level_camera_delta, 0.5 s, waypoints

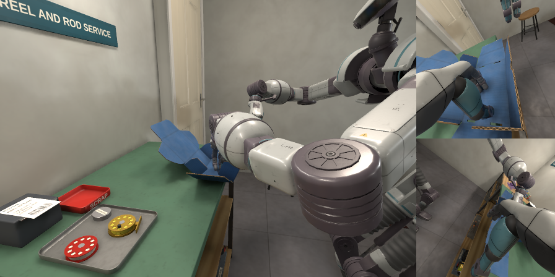R 242 270 1061, -6 100 2, -26 0 -97, 119, tips 21 -21 148, 30 137 149, 6 138 150. L 50 368 834, 0 100 0, 17 0 -99, 50, tips 21 -21 153, 29 -91 154, 6 -91 154. Base. Camera 1211, 0 27 96, 100 1 0

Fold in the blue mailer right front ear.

R518592495499500494500t500500500i500501500m500500500 L500520498500500500497t500496500i501500500m500499500 B500500500
